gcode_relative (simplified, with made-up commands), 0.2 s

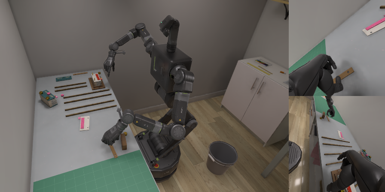R 323 -383 967, 0 0 -100, 64 77 0, 59, tips 15 -4 124, 15 97 125, 6 43 74, -10 40 66, -22 39 59. L 498 268 864, 1 1 -100, -100 -8 -2, 13, tips 17 -27 107, 17 -67 108, 6 -43 74, -10 -40 66, -21 -39 60. Base. Camera 653 1018 1811, -34 -72 -61, -92 39 6

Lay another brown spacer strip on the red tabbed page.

T2 G91 G1 X0.6 Y-1.1 Z-17.1
